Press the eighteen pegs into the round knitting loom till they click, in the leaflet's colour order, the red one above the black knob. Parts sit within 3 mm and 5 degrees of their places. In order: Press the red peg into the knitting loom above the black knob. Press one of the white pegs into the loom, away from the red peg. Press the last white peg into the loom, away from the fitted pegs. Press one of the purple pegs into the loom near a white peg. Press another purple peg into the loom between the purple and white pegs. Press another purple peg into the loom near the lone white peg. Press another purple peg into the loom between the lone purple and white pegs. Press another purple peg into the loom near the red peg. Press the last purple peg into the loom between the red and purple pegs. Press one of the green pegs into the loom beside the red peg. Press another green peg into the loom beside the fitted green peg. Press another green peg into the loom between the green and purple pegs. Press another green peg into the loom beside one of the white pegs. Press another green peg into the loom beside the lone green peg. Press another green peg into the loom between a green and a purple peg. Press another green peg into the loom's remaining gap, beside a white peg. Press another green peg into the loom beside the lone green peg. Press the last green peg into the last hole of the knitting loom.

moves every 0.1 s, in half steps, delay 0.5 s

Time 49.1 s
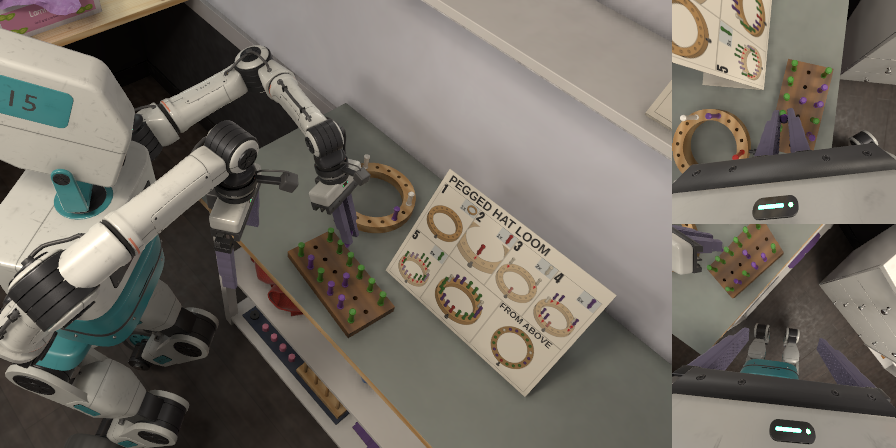C552 R476719399500600500480500402128e425665346 L532762444528594480443499418014e473710520

L568514573
L564516566500502498500
L557518557
L543520544502502498500
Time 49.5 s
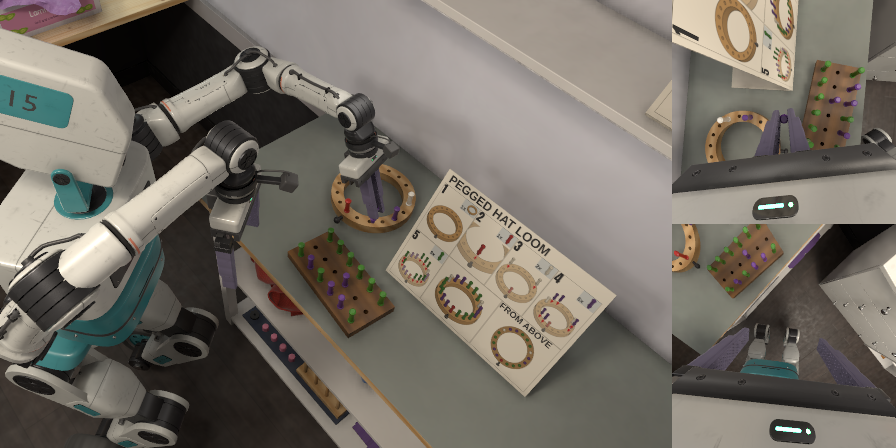C552 R476719399500600500480500402128e425666346 L547760461527594479441499419014e473712522

L529520530
L514512514
hold
hold
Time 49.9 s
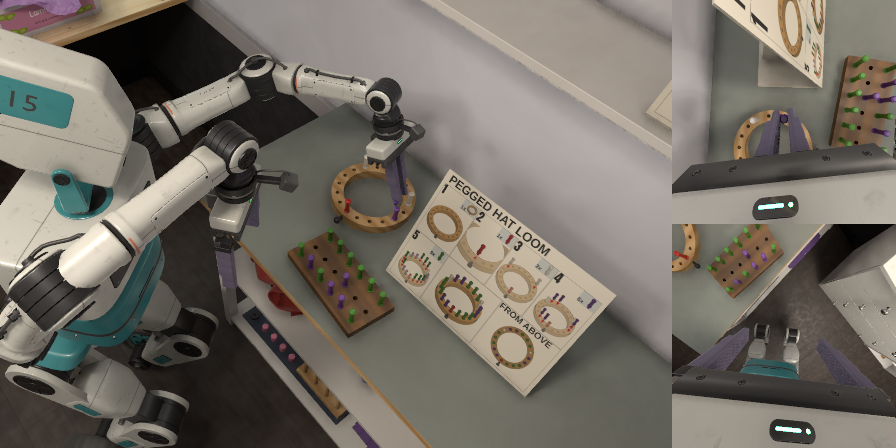C552 R476719399500600500480500402128e425666346 L562762477526594478439499421014e476715518

L500500500
hold
L500514500
L500540498498500502500
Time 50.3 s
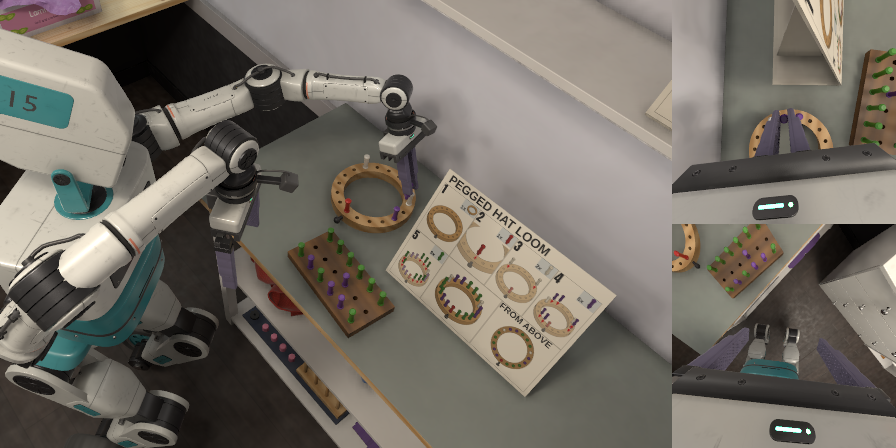C552 R476719399500600500480500402128e425666346 L569766484527594479438500421014e479717514

L502554498e503518504
L502550498
L500538500498500500500
L498528500
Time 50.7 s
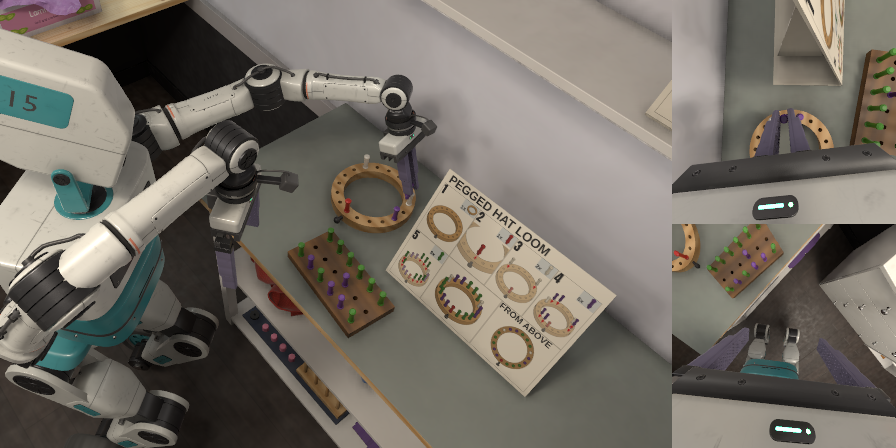C552 R476719399500600500480500402128e425666346 L569766484527594479438500421014e479717514

L498522500
L500520500
L500524500
L500532502
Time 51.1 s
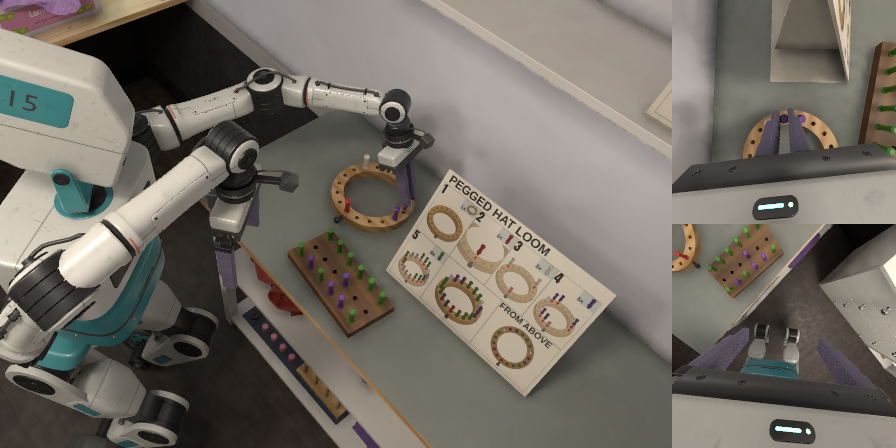C552 R476719399500600500480500402128e425665346 L569777483526594478438499421014e479720515

L498530502
hold
hold
L500506502
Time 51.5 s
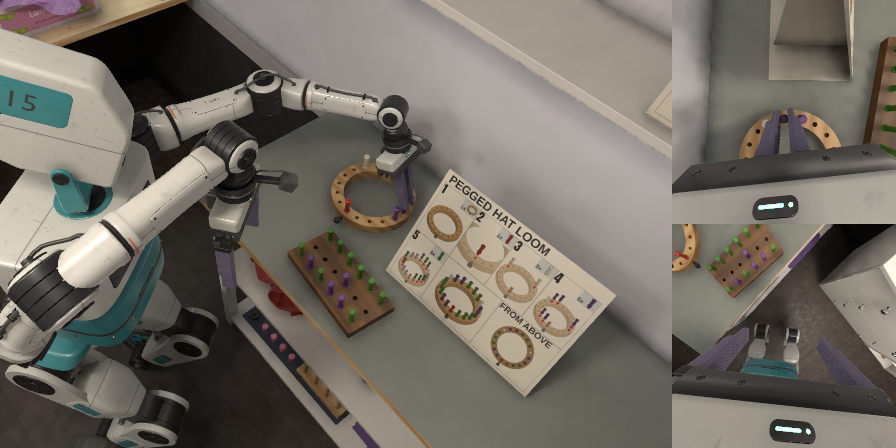C552 R476719399500600500480500402128e425665346 L569781483526594477438498421014e479723516

L500496502
L500494500
hold
L500494500
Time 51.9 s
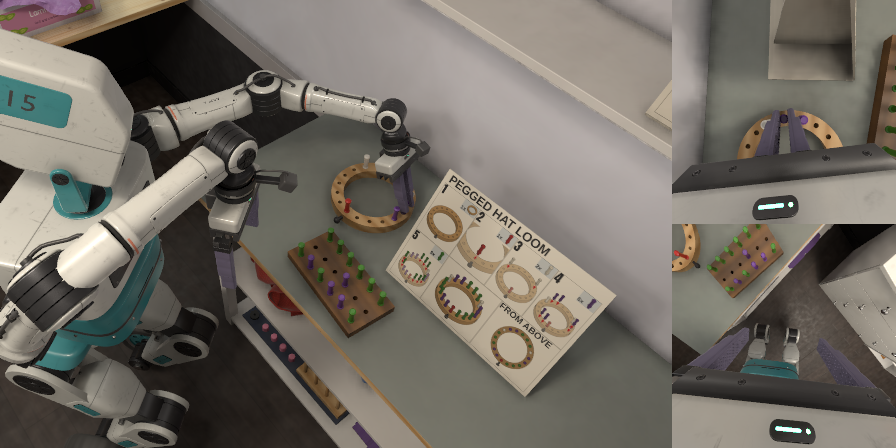C552 R476719399500600500480500402128e425665346 L569783483527593477438499421014e478724517

hold
hold
L500502500
L500504500500500500510
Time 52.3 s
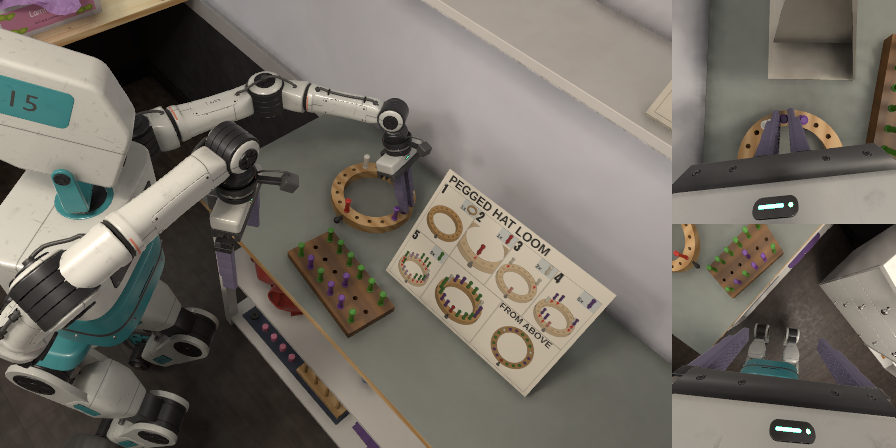C552 R476719399500600500480500402128e425666346 L569783483526594477438498421014e479724516

L500504500500500500508
hold
hold
hold
hold
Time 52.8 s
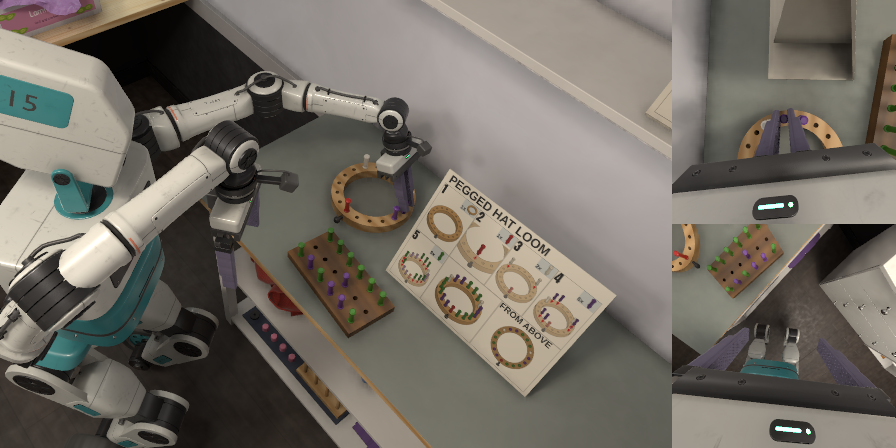C552 R476719399500600500480500402128e425665346 L569782483526594477438498421014e479724516

L500474500
L496450498
L480438485e486466512
L459442471502498500505
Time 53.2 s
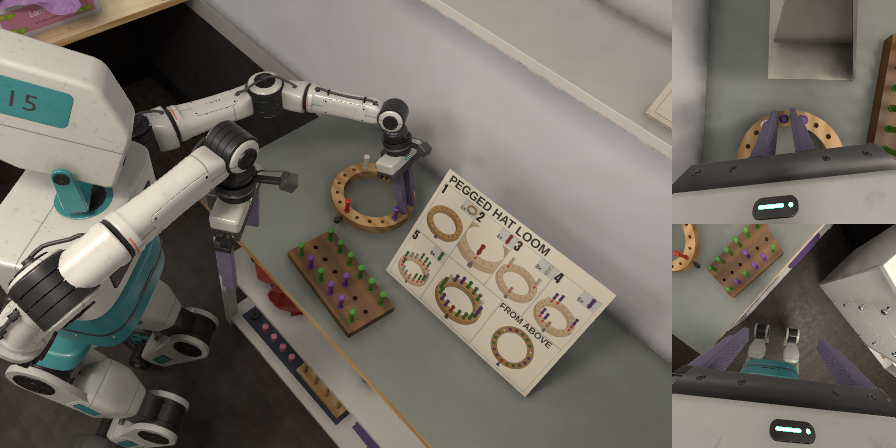C552 R476719399500600500480500402128e425665346 L569783483526594477438498421022e479724516

L443452459
L430468447500498500500
L422482442500496500500
L421490440
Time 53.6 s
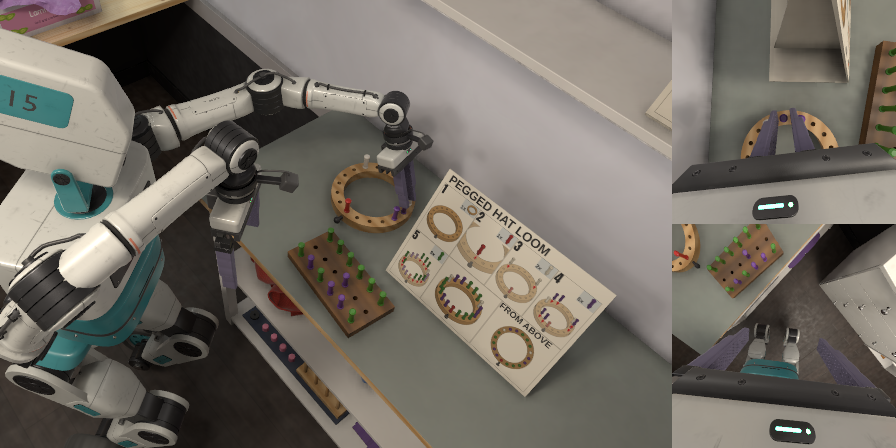C552 R476719399500600500480500402128e425665346 L568776483526594477438498421022e479722516

L419498440500498502500
L421504440500498502500e486490514
L421508440498498502500e491486507
L421510440498498502500
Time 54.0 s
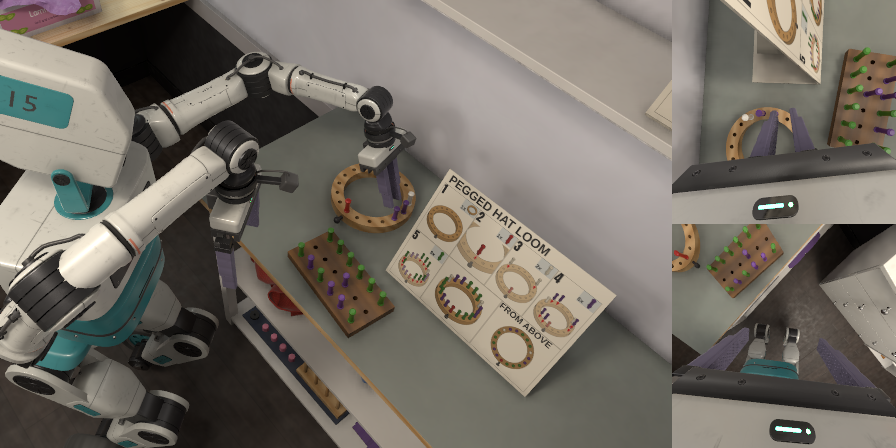C552 R476719399500600500480500402128e425666346 L555766473528594479440500420027e473716523

L421516440500498502500
L423518440500498502500
L426520445500498502500
L435522452500498502500
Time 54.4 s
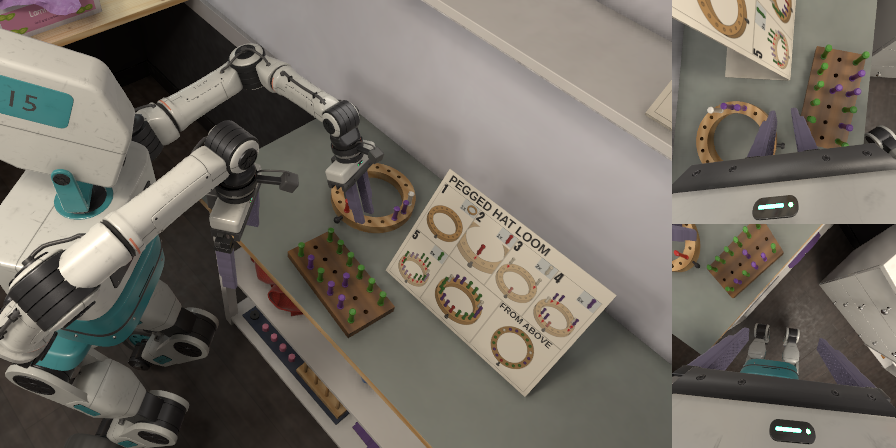C552 R476719399500600500480500402128e425666346 L537766460528594480442500419027e469714528

L452522464
L469520476
L483512488500500500500
hold
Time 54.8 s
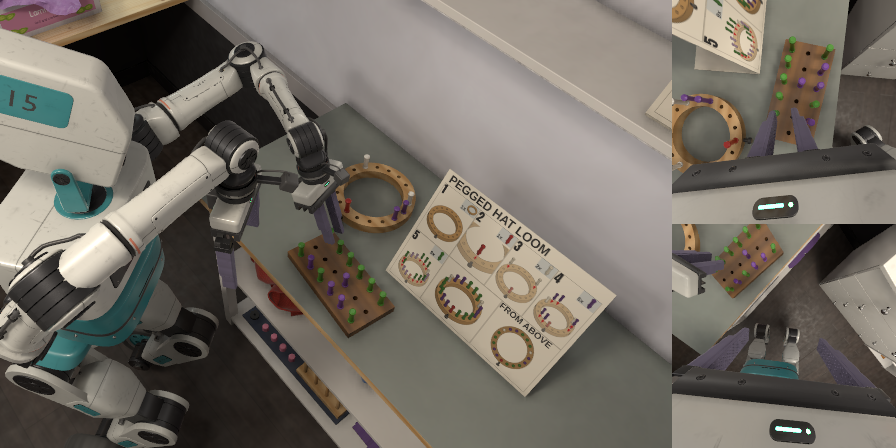C552 R476719399500600500480500402128e425665346 L520769446529594481444500417027e469713528

hold
hold
L500522502
L500544502e502512502
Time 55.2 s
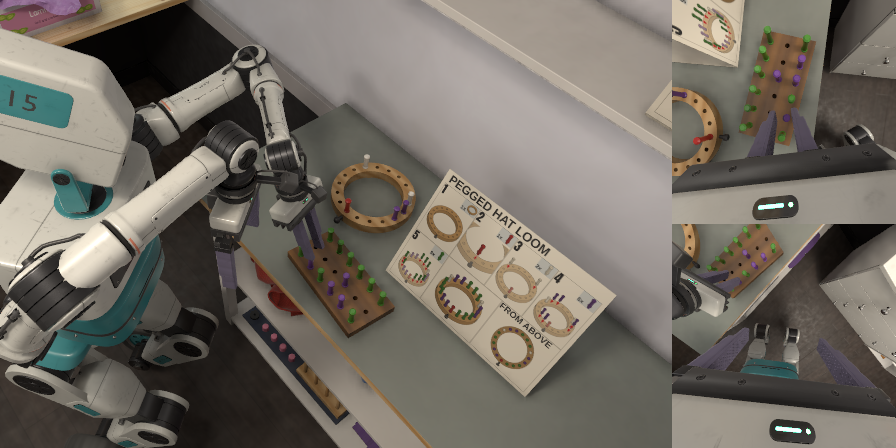C552 R476719399500600500480500402128e425665346 L510774439529594481445500417027e471713525

L500546500e502510500
L500534500
L500518500
hold
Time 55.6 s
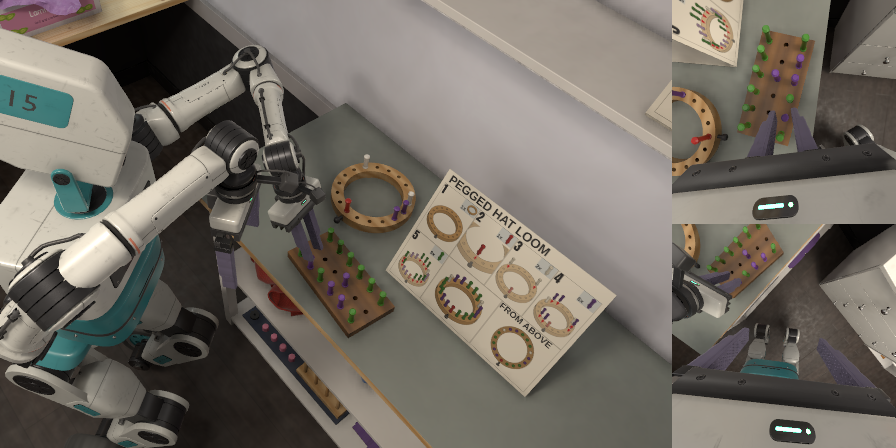C552 R476719399500600500480500402128e425665346 L510774439529594481445500417027e471713524

L500500500
L500500500500500500473
hold
hold
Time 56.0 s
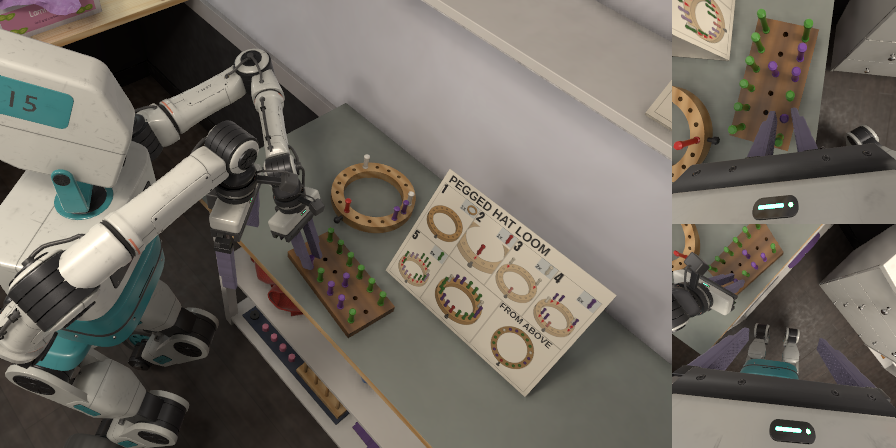C552 R476719399500600500480500402128e425666346 L510783439529594481445500417027e472715525

hold
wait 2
L500484500
L500462500
L500438500
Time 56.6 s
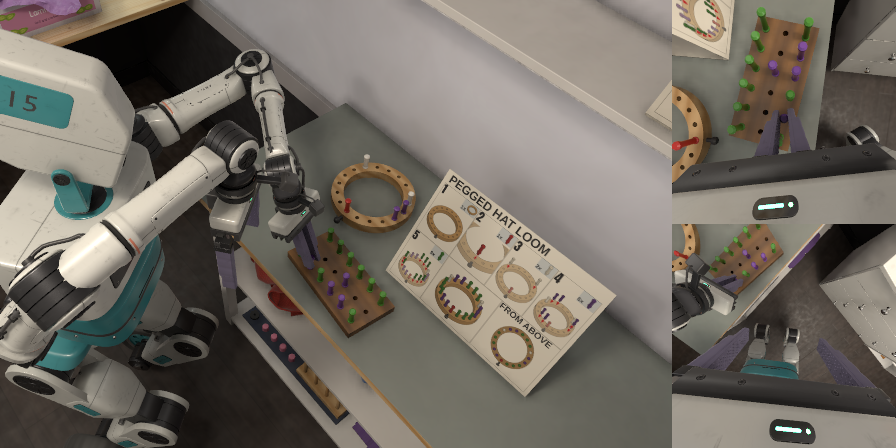C552 R476719399500600500480500402128e425666346 L510784439529594481445500417014e472716525

L503422504500498500500
L519426528500492500500
L536442555500484502500
L549462575500478502500e474492529
L556476587500478500500
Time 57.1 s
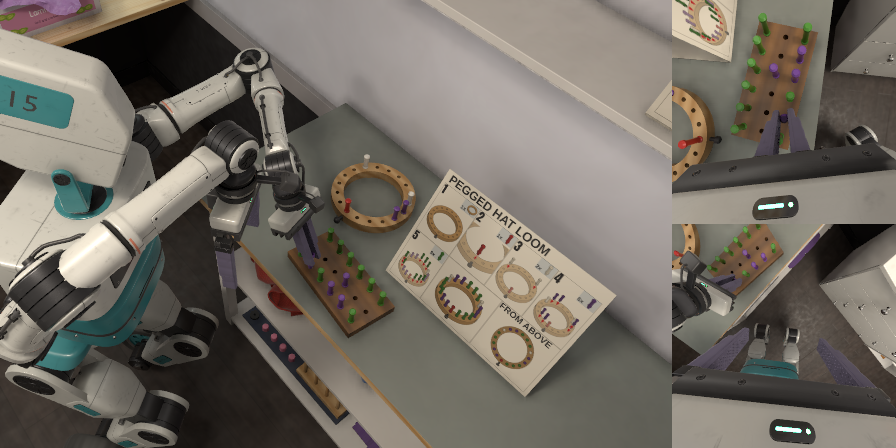C552 R476719399500600500480500402128e425666346 L510779439529594481445500417014e472714525

L557484592502478498500
L559490592502478498500
L559494592502476500500
L559498592500476500500e486508516
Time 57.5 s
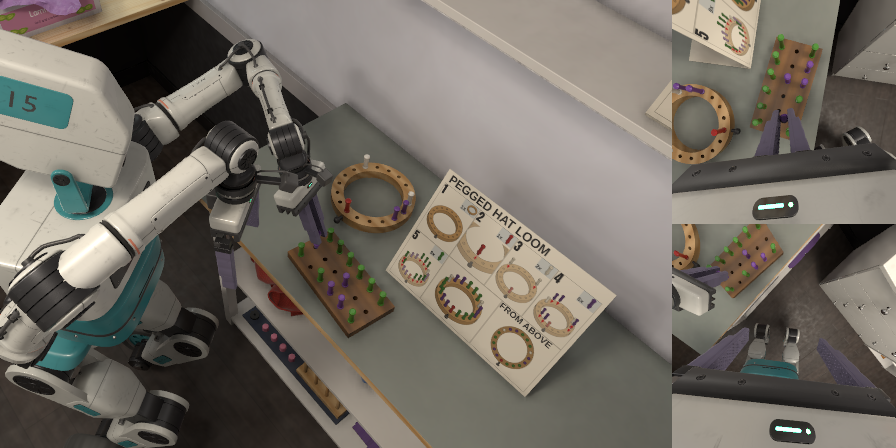C552 R476719399500600500480500402128e425666346 L514764446529594483450500413014e468710527

L559500594500478498500e488504513
L559502592502478498500e493504507
L559504592502478498500e500506502
L561506592500476498500e504506499
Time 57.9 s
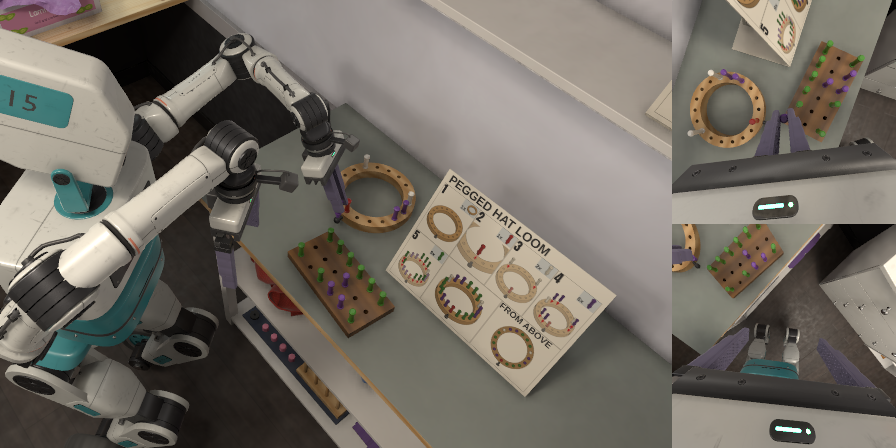C552 R476719399500600500480500402128e425666346 L527760465532594488465500406014e463712534

L559510592500476498500e507502495
L557512590502478498500
L554514583502480498500
L549516575502482498500
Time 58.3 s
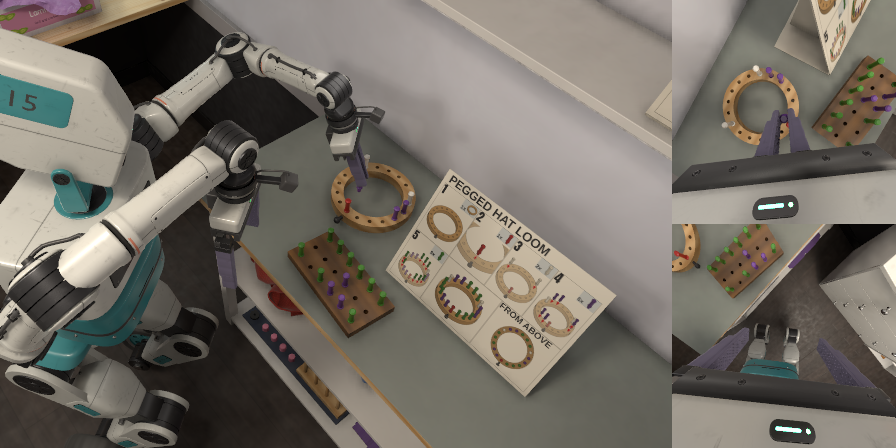C552 R476719399500600500480500402128e425666346 L540760486533594493482499402014e461713536

L539516557500486498500
L528514538500490498500
L514508518502494498500
hold
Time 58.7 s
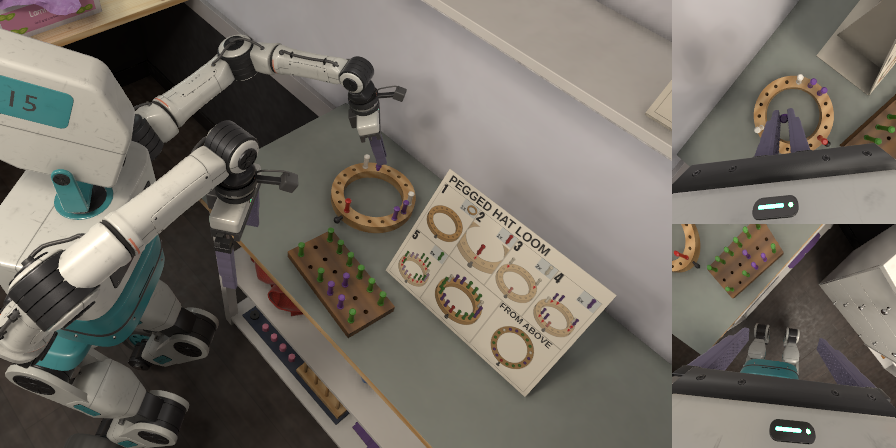C552 R476719399500600500480500402128e425666346 L553762507534594499500499400014e462714535

L500500498
L500500500
L500504500
L502526498
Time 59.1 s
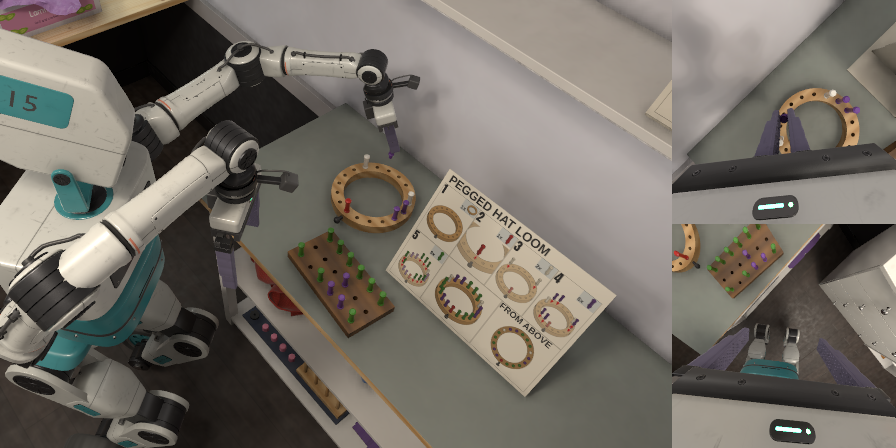C552 R476719399500600500480500402128e425666346 L561766520534594503511499401014e466716532

L502550498502500500500
L500554500
L500544500
L500532500e498504504
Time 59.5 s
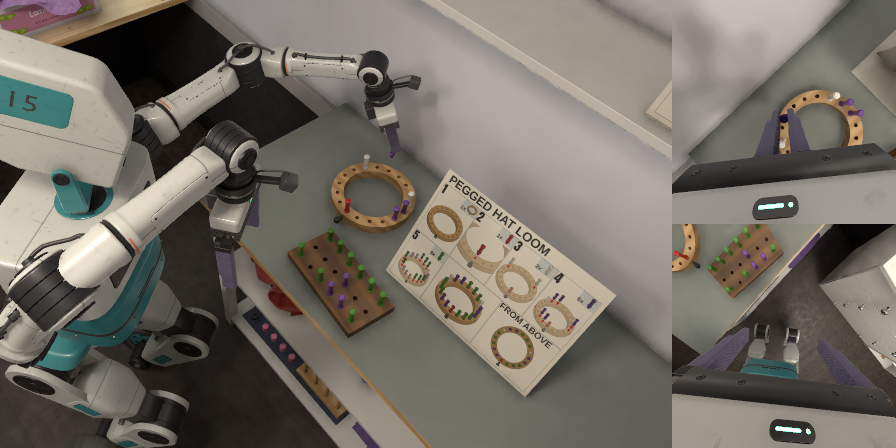C552 R476719399500600500480500402128e425666346 L562766521534594504512500401014e466716532

L500524500
L500520500
L498522502
L500528502
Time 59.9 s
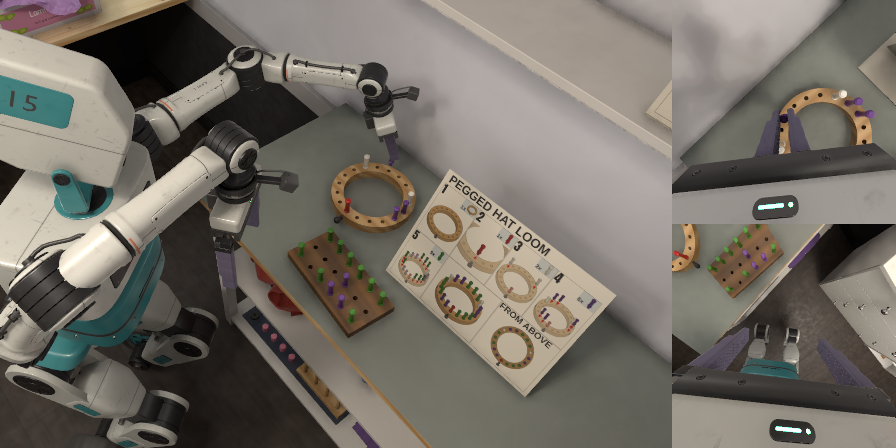C552 R476719399500600500480500402128e425666346 L562775521534594505512501401014e466719533

L500528502
L498526502
hold
L498518502
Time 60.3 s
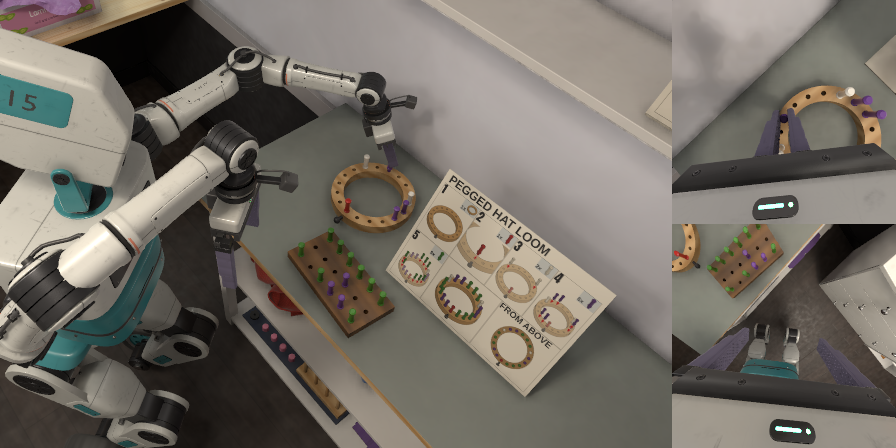C552 R476719399500600500480500402128e425665346 L562780521534594505512501401014e466720533

hold
L498516502
L498506502
L500496500
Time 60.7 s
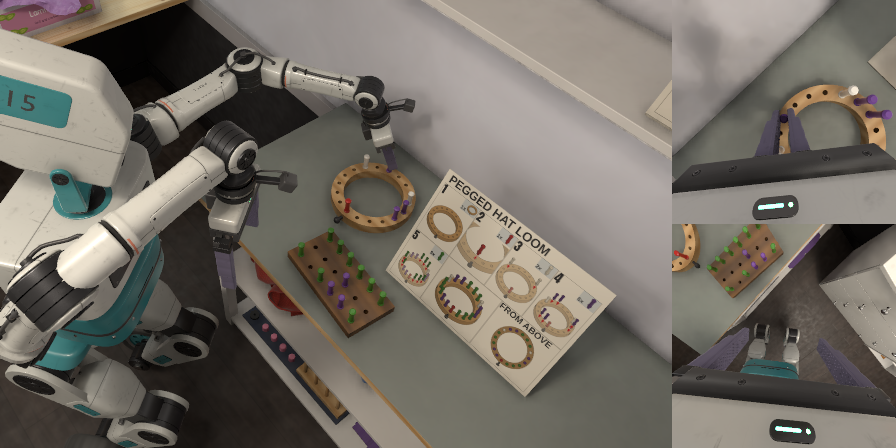C552 R476719399500600500480500402128e425665346 L562783521535593505512501401014e466722534

L500494500
hold
hold
hold
L500500500
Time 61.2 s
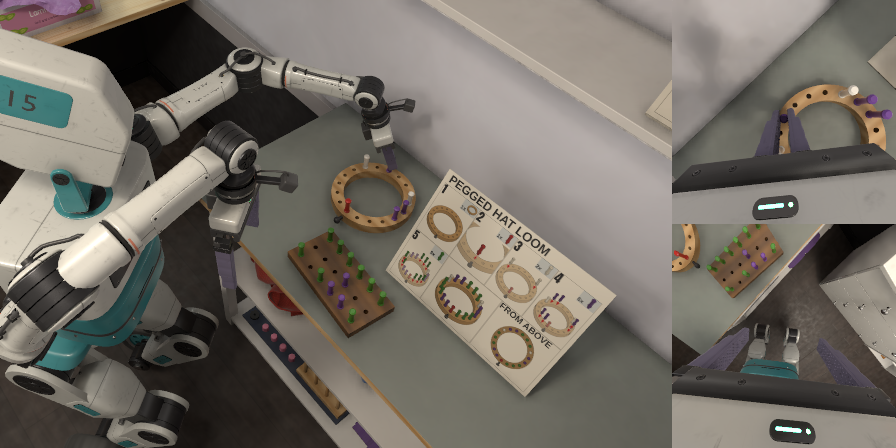C552 R476719399500600500480500402128e425665346 L562783521535594505512501401014e466722534

L500504500500500500510
L500504500500500500508
hold
hold
hold
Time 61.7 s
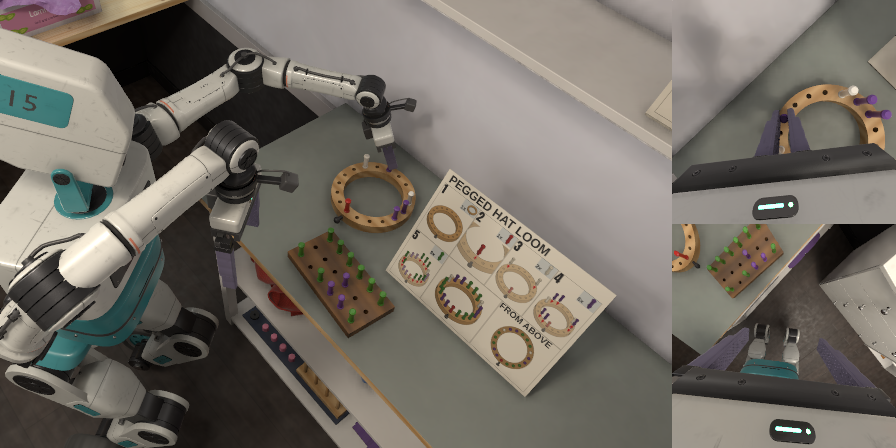C552 R476719399500600500480500402128e425665346 L562782521534594505512501401014e466721533

hold
hold
hold
L500476500
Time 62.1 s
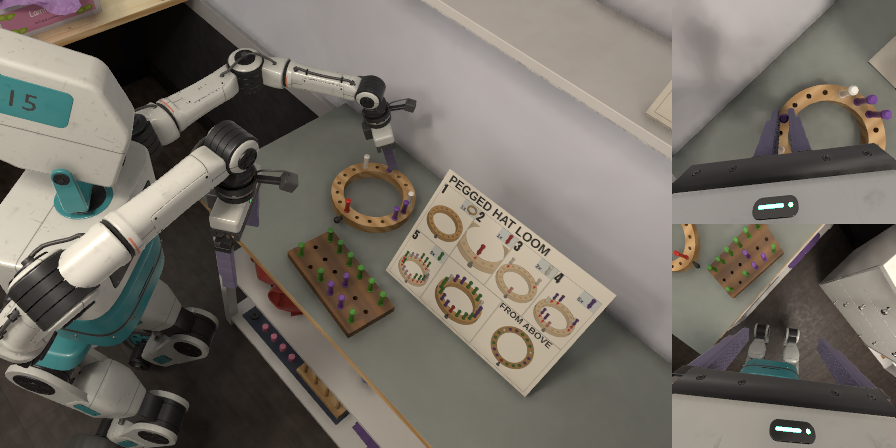C552 R476719399500600500480500402128e425665346 L562783521534594505512501401024e466722533

L499450496
L490438469500508502500
L479442439500516504505
L472454416499520506500e503472488
L466470403501522506500
L463482395501522506500
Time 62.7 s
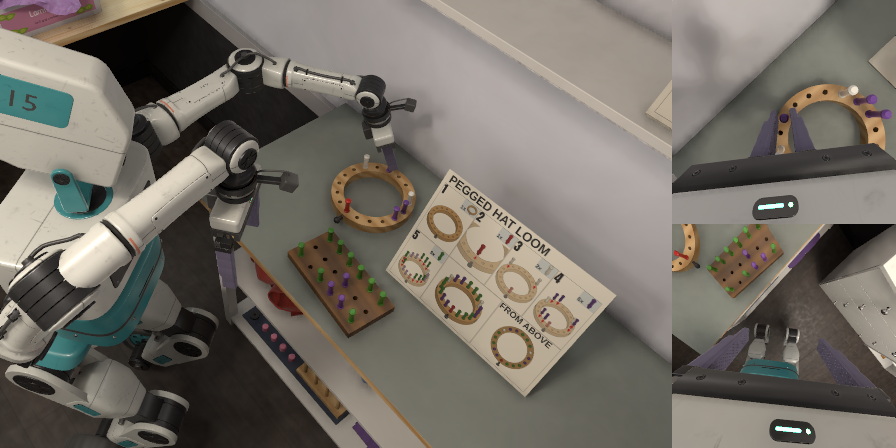C552 R476719399500600500480500402128e425665346 L562781521534594505512501401022e466721533

L463492395499522506500
L465496395499522506500
L463500395499522508500e520488470
L463504393499524508500e520486466
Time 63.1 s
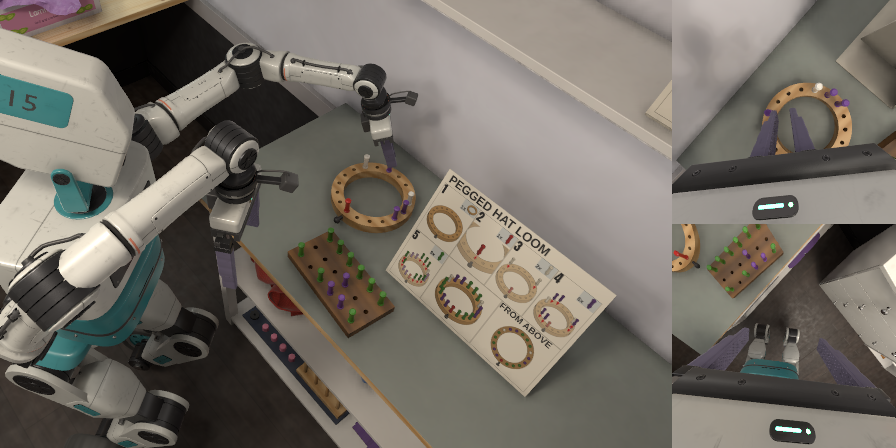C552 R476719399500600500480500402128e425665346 L558769509532595501501501400027e466716532

L463506393499522506500e523490462
L463510395499522506500e525494459
L463512395501522506500e526494453
L465514395501522506500e527494447
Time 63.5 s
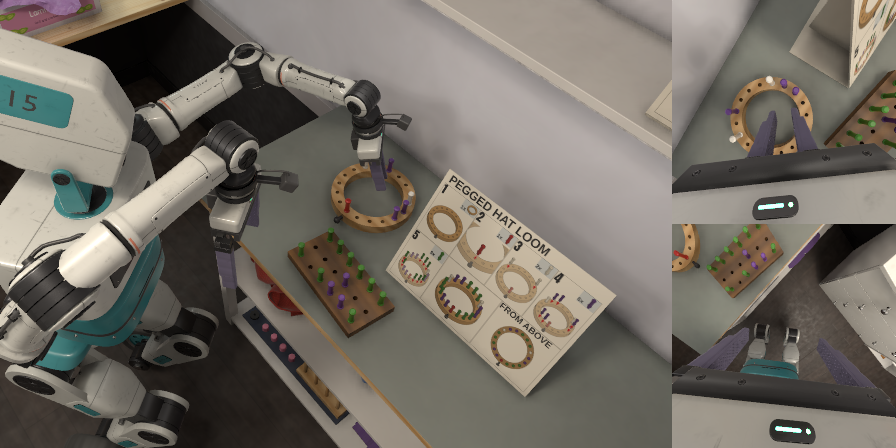C552 R476719399500600500480500402128e425666346 L550766485528596497484502401027e469714528

L465518395501522506500
L468520403501522504500
L470520414500520504500
L476520435500514504500
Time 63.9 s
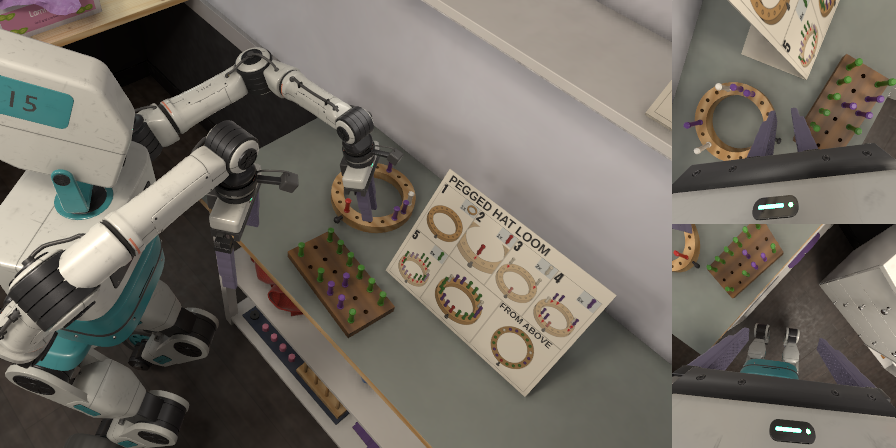C552 R476719399500600500480500402128e425666346 L542767462522597493467501405027e474711519

L485518456500510502500
L493512479
hold
hold
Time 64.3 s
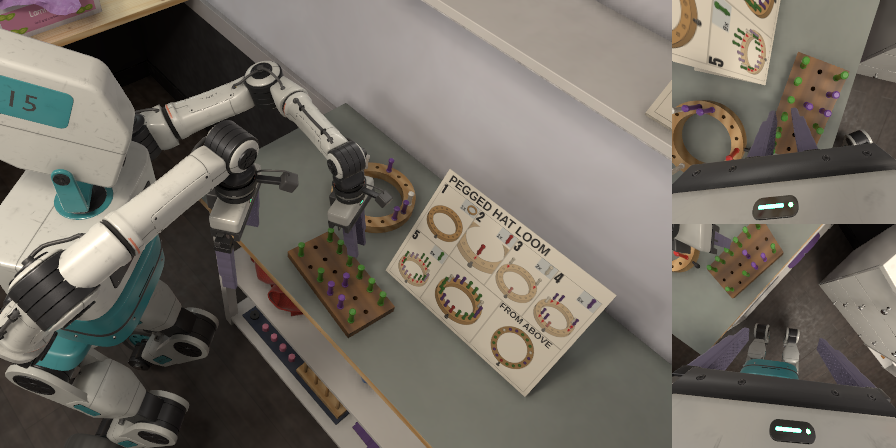C552 R476719399500600500480500402128e425666346 L534771439517598492452501412027e480711506

hold
L500520500e500502502
L500540500e502510502
L500542500
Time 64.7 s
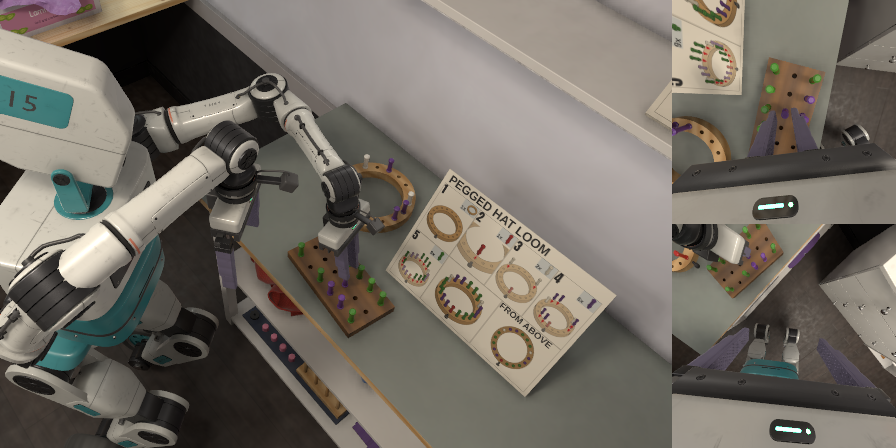C552 R476719399500600500480500402128e425666346 L530775428515598491445500417027e483712500

L500534500
L500520500
L500506500
hold
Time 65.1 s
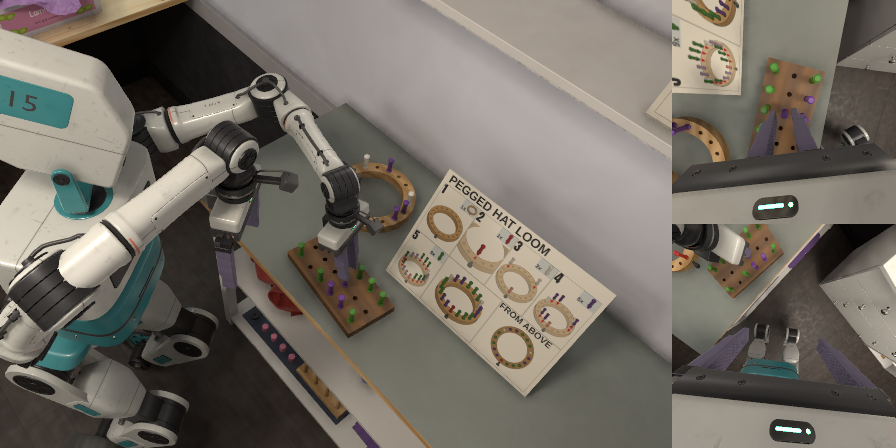C552 R476719399500600500480500402128e425666346 L530776428515598490445500416027e483713500

L500500500500500500473
hold
hold
hold
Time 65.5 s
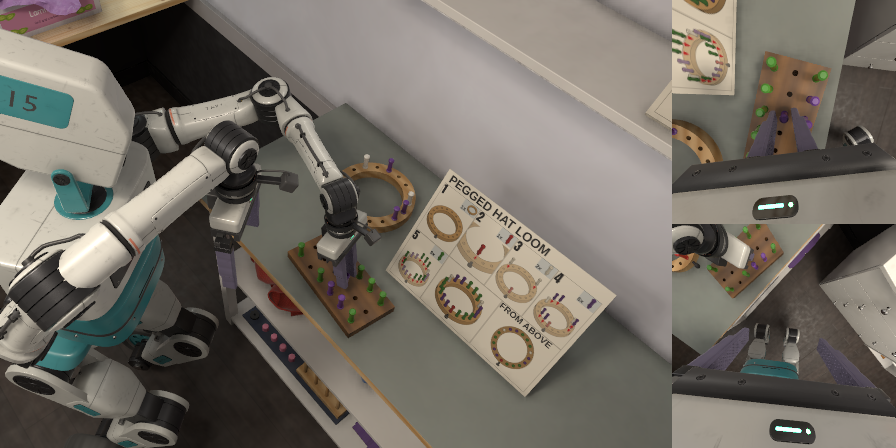C552 R476719399500600500480500402128e425666346 L530784428515598490445500417027e484716500

hold
hold
hold
hold
L500482500
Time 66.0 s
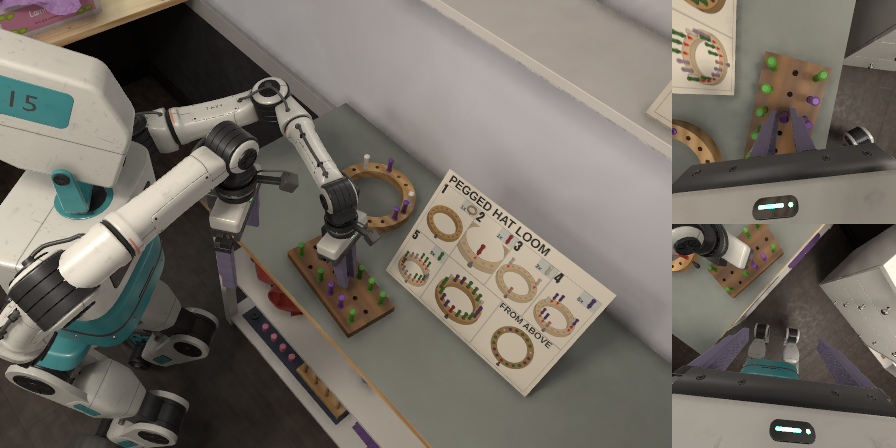C552 R476719399500600500480500402128e425666346 L530784428515598490445500416015e484716500

L500462500
L500438500
L501422504
L508426533500492500500e486462512
L514442564500484500500
L521460589500480500500
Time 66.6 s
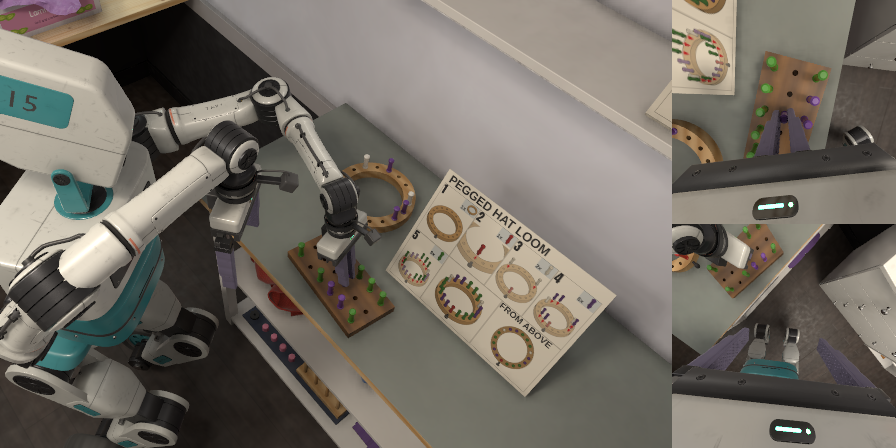C552 R476719399500600500480500402128e425666346 L530782428515598490445500417014e483715500

L526476602500478502500
L527484606502476500500
L527490608502476500500e476500549
L527494608502478500500e474502547
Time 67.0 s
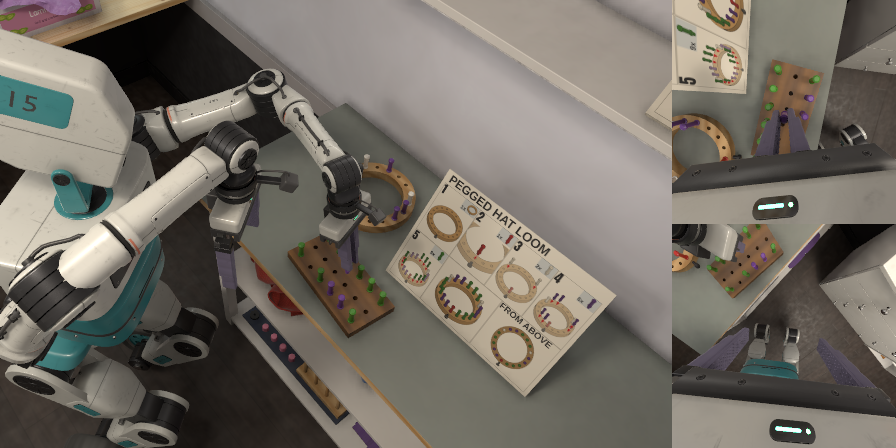C552 R476719399500600500480500402128e425666346 L531767431515598491447500415014e481709501

L527498608500478500500e477508543
L527500608500478500500e479510538
L527502608502478500500e482512532
L527506608502478500500e482508528
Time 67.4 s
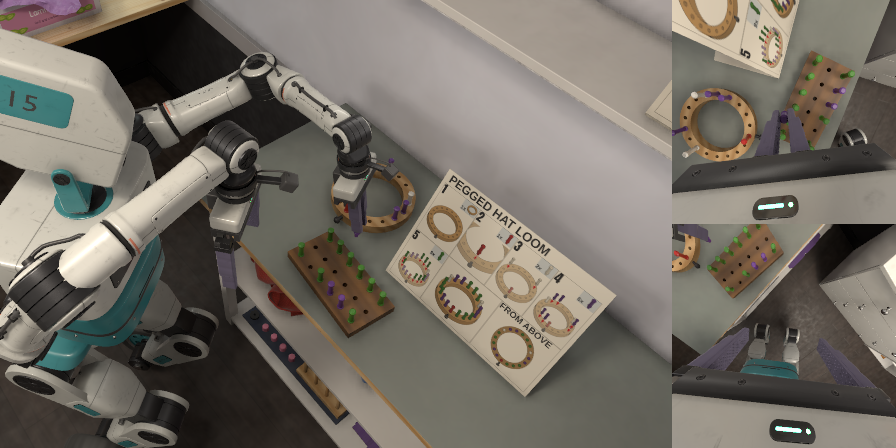C552 R476719399500600500480500402128e425666346 L536760453516598493462500408014e477708513

L527508608502478500500
L527508608500478498500
L526512604500478498500
L526516598502478500500
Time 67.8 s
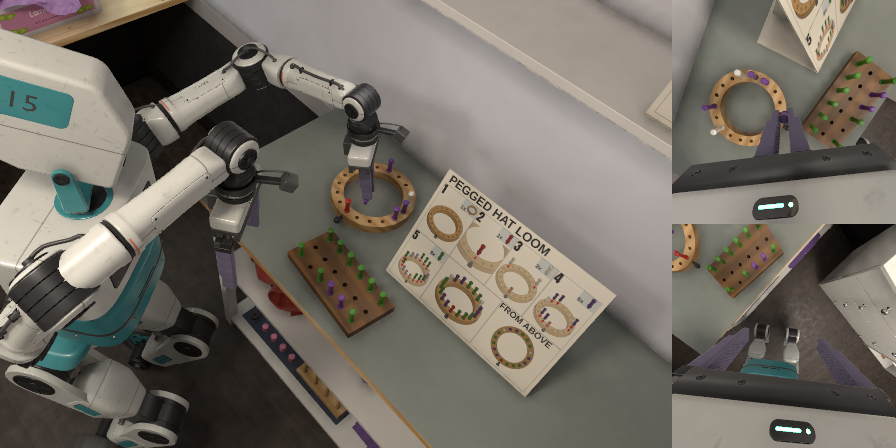C552 R476719399500600500480500402128e425666346 L542760477517598495478499402014e471709523

L523518590502482500500
L518516569502486498500
L511514546502490498500e500500500
L505510521
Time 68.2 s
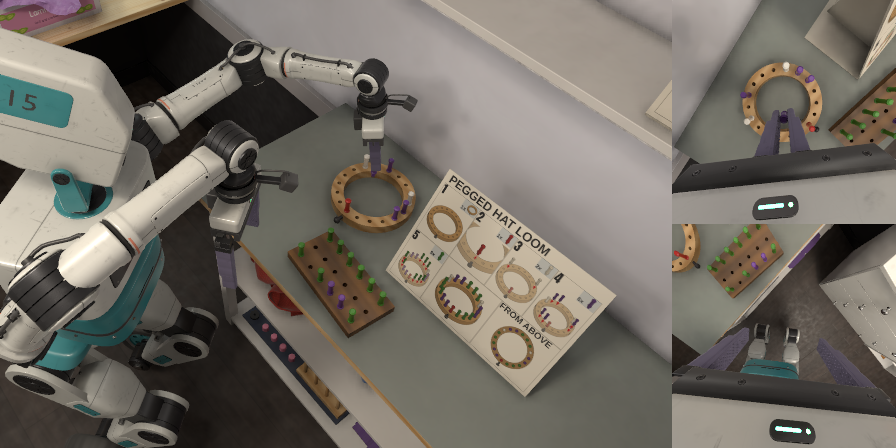C552 R476719399500600500480500402128e425665346 L548761501517599498495499400014e468712528

L503502504500498500500
L500500500
hold
L500504500
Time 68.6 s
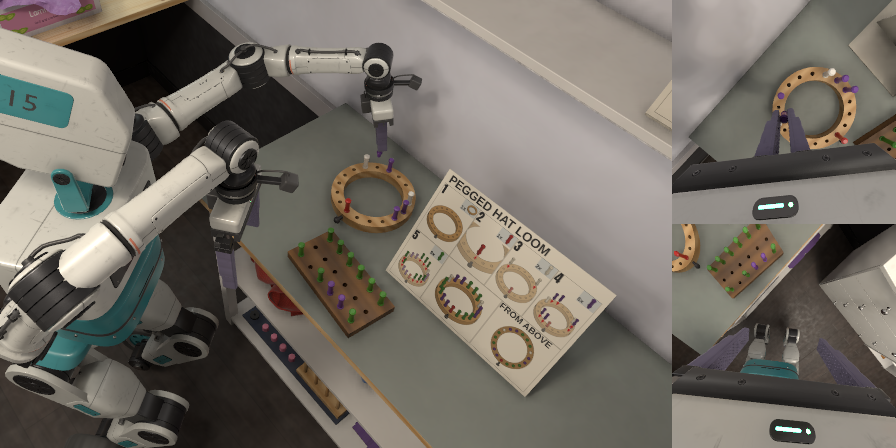C552 R476719399500600500480500402128e425665346 L553765521517599501509499400014e468714529

L500526500
L502550500502500500500
L502556500
L500546500
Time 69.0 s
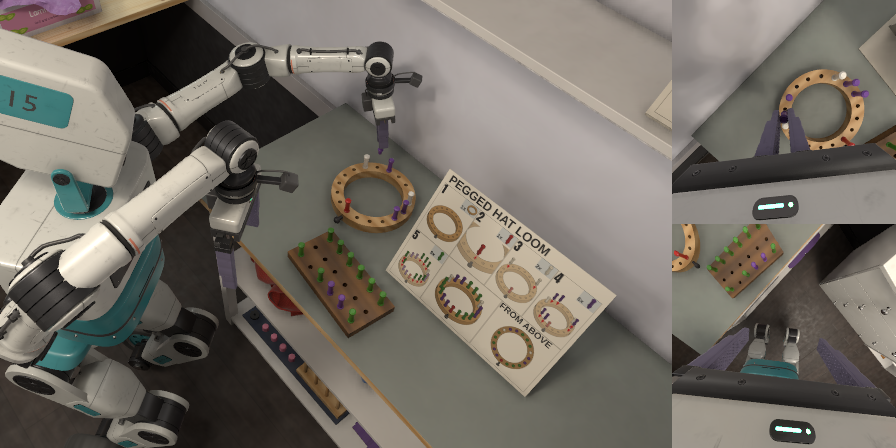C552 R476719399500600500480500402128e425666346 L553766523517599502512500401014e469714528

L500532500
L500522500
L498520500
L498522500
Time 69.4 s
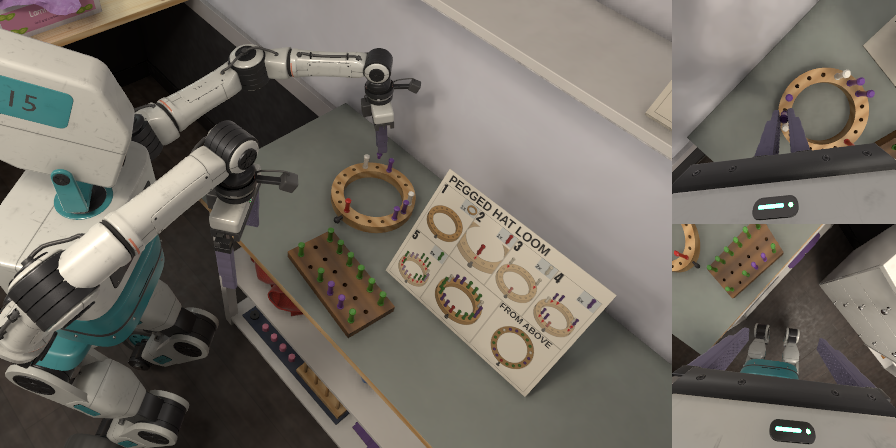C552 R476719399500600500480500402128e425666346 L554772523517599503512501401014e468716529

L498526502500500500500
L498526502
L498526502
hold
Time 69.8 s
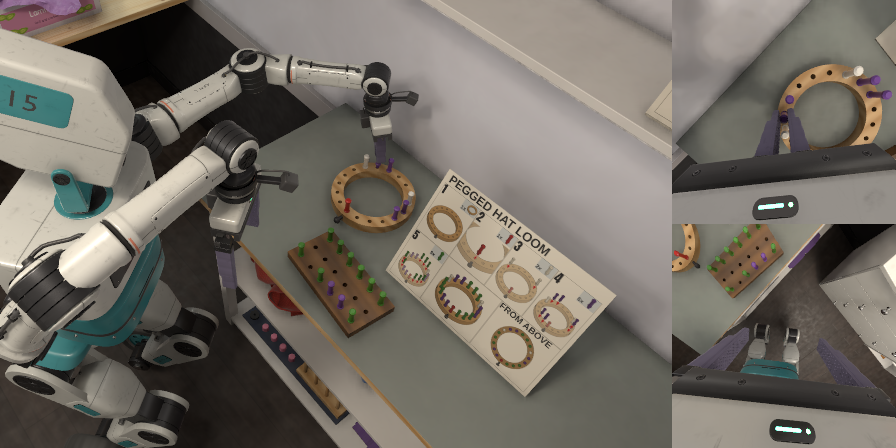C552 R476719399500600500480500402128e425666346 L554780523517599503512501401014e468720531

hold
L500506502
L500496500
L500494500
